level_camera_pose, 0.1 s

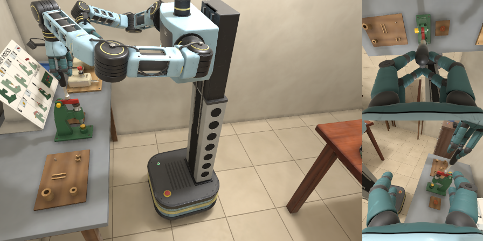R -377 472 982, 33 46 -83, -89 -15 -44, 112, tips 19 -66 131, 19 66 131, -19 66 131, -19 -66 131. L -417 480 791, 0 100 -3, -13 3 99, 20, tips 18 17 130, 19 -19 131, -19 -5 126, -19 5 126. Base. Camera 1574, 3 66 75, 100 -4 0
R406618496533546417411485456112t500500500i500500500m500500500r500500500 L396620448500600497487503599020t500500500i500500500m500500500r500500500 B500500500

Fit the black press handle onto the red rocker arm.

R406618495 L396620445499600497548503588005t500477490i499538476m500522487r500479487
